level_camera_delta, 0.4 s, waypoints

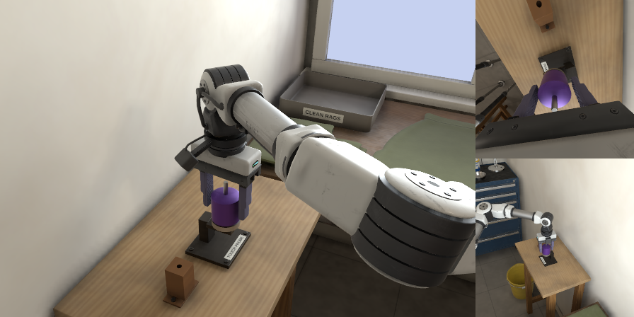R -16 501 638, 0 100 0, -86 0 52, 63. Camera 1451, 1 53 85, 100 -1 0

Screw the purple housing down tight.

R500500500500498500458
